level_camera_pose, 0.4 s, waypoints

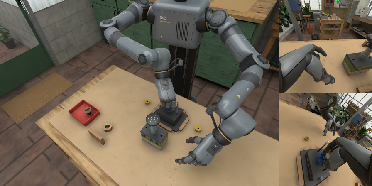R 81 615 500, 4 100 -2, 10 -2 -100, 9, tips 15 29 123, 25 64 125, 6 45 63, -13 42 57. L 118 645 300, -50 79 34, 49 -7 87, 51, tips 17 0 124, 28 -92 125, 6 -44 75, -13 -41 66. Base. Camera 1575, -6 72 69, 100 8 0
R520654375504600498510498400009t500500500i500500500m500500500r500500500 L529661325450579534549493587051t500500500i500500500m500500500r500500500 B500500500

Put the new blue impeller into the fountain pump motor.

R520657375503600499510498400000t502511497i499489496r500499501 L529661325449579535549493587052t500501500i500501500m500500499
